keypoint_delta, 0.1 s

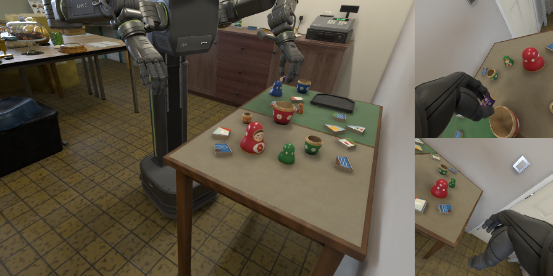R -128 203 594, -1 100 0, 73 0 -69, 60, tips 12 2 105, 18 75 105, 3 76 105, -11 76 102, -23 77 91. L 280 233 812, 0 100 0, -43 0 90, 15, tips 13 -24 105, 20 -52 106, 6 -52 106, -8 -34 51, -18 -34 46. Base. Camera 1205, 2 51 86, 100 -5 0

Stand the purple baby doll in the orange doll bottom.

R499500500504500497498500503t500500500i500500500m500500500r500500500l500500500 L499500500508500486495500514t501494499i499504499m500501499r500500500l500500500 B512508548
